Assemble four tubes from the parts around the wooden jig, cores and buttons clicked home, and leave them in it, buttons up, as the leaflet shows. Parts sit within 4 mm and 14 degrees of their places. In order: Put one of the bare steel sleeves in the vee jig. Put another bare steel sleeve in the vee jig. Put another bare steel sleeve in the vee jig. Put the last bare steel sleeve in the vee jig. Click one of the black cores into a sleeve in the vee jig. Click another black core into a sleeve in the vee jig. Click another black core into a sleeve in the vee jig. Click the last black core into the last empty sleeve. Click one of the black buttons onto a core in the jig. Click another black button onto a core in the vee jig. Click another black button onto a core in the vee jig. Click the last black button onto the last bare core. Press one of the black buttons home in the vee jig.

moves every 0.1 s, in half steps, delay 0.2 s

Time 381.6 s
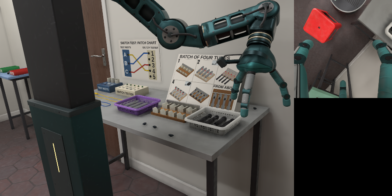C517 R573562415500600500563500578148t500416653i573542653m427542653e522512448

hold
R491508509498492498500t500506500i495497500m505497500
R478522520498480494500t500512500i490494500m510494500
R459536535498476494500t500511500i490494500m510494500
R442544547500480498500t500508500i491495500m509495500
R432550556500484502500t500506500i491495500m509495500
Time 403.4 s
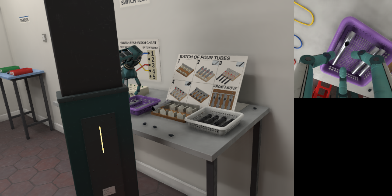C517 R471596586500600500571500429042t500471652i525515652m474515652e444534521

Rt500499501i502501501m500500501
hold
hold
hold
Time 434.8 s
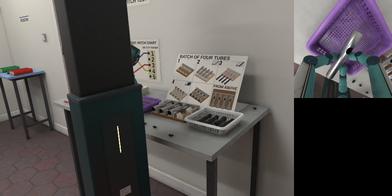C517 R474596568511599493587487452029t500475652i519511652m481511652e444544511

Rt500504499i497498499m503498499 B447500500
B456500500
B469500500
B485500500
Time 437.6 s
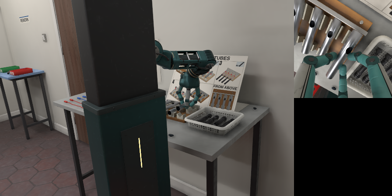C517 R542598526489599512571516432028t500475653i518511652m482511651e501528486

R498542502511498507500
R498540500509500507500
R500528500
R500514500
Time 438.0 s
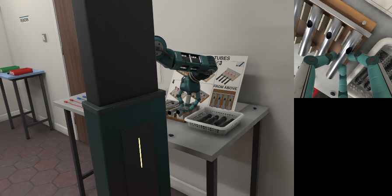C517 R542604527485598516571522433028t500475653i518511652m482511651e505525486

Rt500504499
Rt500502499i501501500m499500500
R496504500t500500499i502501501m498501501
R496504500500500502500t500499500i503502501m497502501
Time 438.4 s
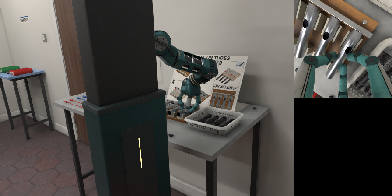C517 R542606527485597517571522433026t500474653i517510651m484509650e509521487

Rt500499500i504502501m496502501
Rt500499500i505503501
Rm495503501
Ri506503502
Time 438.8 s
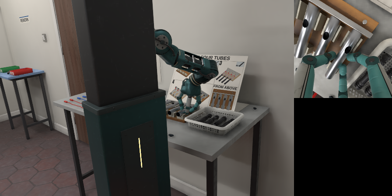C517 R542606527484597517571523433028t500472653i517510650m484509650e510520487

Ri507504502m494504502
Ri508504503m493504503
Ri509505503m492504503
Rm491505503
Ri510506504
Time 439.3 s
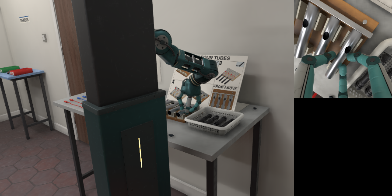C517 R542606527485597517571523433028t500471653i517510650m483510649e510520487

Rt500501500i511506504m490506504
R496502500
R498494500i512507504m489506504
R500484498i512507504m489506504
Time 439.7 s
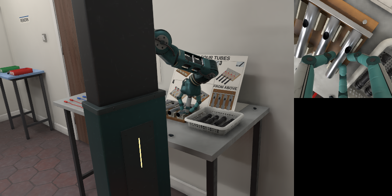C517 R542606527485597517571523433029t500472653i518510650m483510650e510520487

R502478498i512507504m489506504
R504474496m491505503
R500466496500506500500i502501500m499501500
R498456500496516500500i495497498m504497498
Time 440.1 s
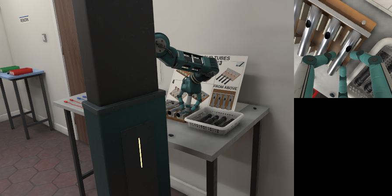C517 R543602526484597517571523433044t500472653i528516654m473516654e507524486

R494468504492538501500t500501499i494496498m505497498
R493486507488562503500
R491496509485578507500
R491498511485582509500
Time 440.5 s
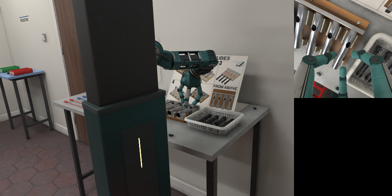C517 R542596526487598516556520420039t500473652i525514653m476514652e496532482

R493504509487580509500
R495510506491572509500
R495514506493556509500
R496516504497538506500
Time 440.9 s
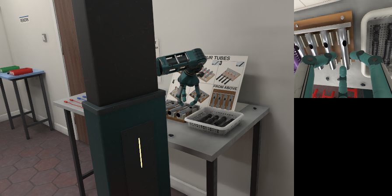C517 R541596528489599512507513401037t500473652i524514653m477514652e487538481

R498512502498520502500
hold
hold
hold
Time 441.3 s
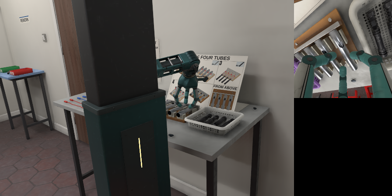C517 R540599529488599512476509403037t500473652i524514653m477514652e482540480

R498514498500500500500
R496530498
R496536500
R496530504t500502501i497498500m502499501
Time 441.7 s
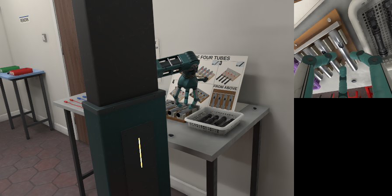C517 R540601529488599512476509403037t500473652i524514653m477514652e482540480

R498516502500500500500t500507501i492496500m507496501
Rt500501500i498499499m501499499
Rt500502498i495497497m504498497
R498510498
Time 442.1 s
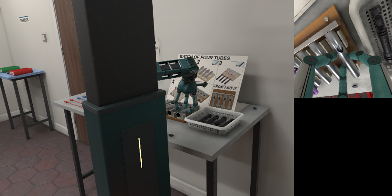C517 R540604530488598513476510403031t500476653i522512653m480512653e482540480

Rt500505499i493496498m505497499
R498502500496500500500t500503500i494497499m503498500
R496498502489500489500t500503500i494496498m504498499
R494500502478500478500
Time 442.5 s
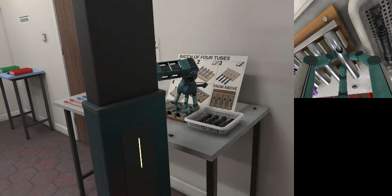C517 R540606529488599512476509403029t500478651i521512652m481511651e482540480

R492502505467500467500
R492504505463500461500
R494506504469500466500
R496506504476500476500
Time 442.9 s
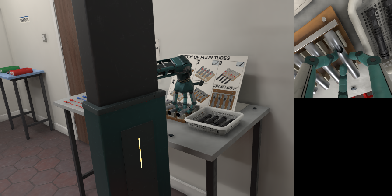C517 R539606529502600498476498403028t500479651i522512653m482510651e476542482

R500506500487500487500
hold
Rt500498500i495497498m499501501
R502504498500500500500t500495501i498499499m495503502
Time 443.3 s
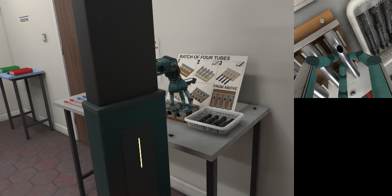C517 R539606530521596480475485404026t500480651i522513653m484509650e471543483

Rt500493502i501501500m493504503
Rt500492502m492505503
Rt500491502m490506503
Rt500489502i500500499m488507503
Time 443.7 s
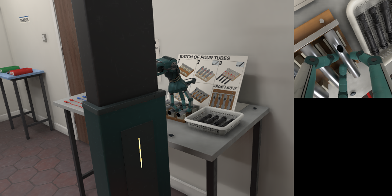C517 R539606530521596480474485404027t500480651i524514653m484509650e471543484

Rt500488503m487508504
R502502498t500486504m485509505
Rt500485504i499499499m484510505
Rt500484505i499499500m482510506
Rt500482505m480511506
Rt500481505m479512506
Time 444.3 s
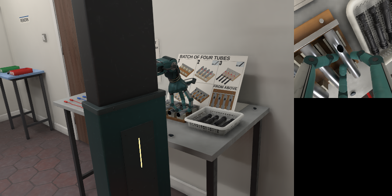C517 R539606530521596479474485405028t500479650i524514652m484509649e471543484

R502502498t500480505m477513506
R500492500t500478506m475514507
R498484502t500477506m474515507
R498478506t500477505m473516507
R496480502t500487502m477513504
R484470501502494502500t500505499m498501500
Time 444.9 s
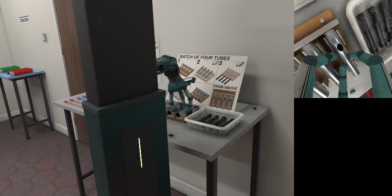C517 R538604530521596480475485404039t500470654i524514652m478513652e471543483

R468458501502484502500t500514496i497498499m511493496
R434468497502466502500t500516496i494497498m519489495
R399486494502450504500t500510497m515491495
R381498492502440506500t500502500i503502501m504498500
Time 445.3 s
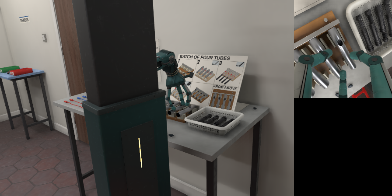C517 R534596531523596482483486402046t500468653i522513652m468518654e466545480

R377500492502438506500
R379502494501438508500
R379502494501438508500
R379502494501438508500
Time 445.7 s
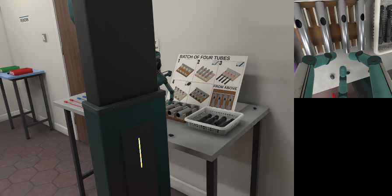C517 R512595530525597493520488403037t500473652i522513652m476514652e455547471

R379502494499436508500
R379502494499436508500
R379502494499438508500
R379502494497438508500
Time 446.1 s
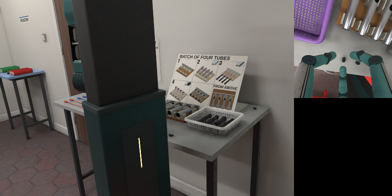C517 R483596528521598504566489426039t500473652i524514652m475514653e445546458

R379502496497438508500
R379502496497438506500
R379502496495438506500
R377502494495436506500
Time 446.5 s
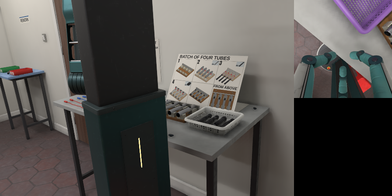C517 R458596527514598510592491463039t500473652i524514652m475514653e447545452

R377500496495436506500
R379500496493438507500
R377502496492438505500
R377502498492436505500
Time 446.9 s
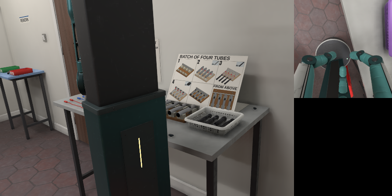C517 R432596526506599511599493508039t500473652i524514652m475514653e452546458

R377500498492436505500
R375500496492438503500
R375500496492438503500
R377500496494436500500
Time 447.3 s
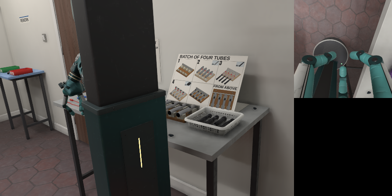C517 R406596525501600508585495552039t500473652i524514652m475514653e448547473

R377500498494438500500
R377500498492438499500
R383500497494442498500
R405498496496452500500
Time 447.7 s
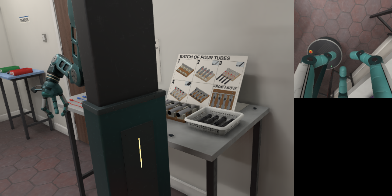C517 R380597524499600503553497585039t500473652i524514652m475514653e430541490

R435498495496466500500
R466498497498482500500
hold
hold
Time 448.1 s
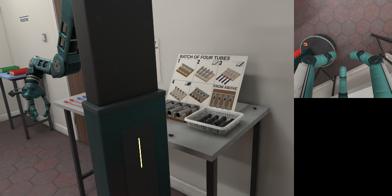C517 R363597524500600500526500597039t500473652i524514652m475514653e417534497

hold
hold
B500500497
B500500492
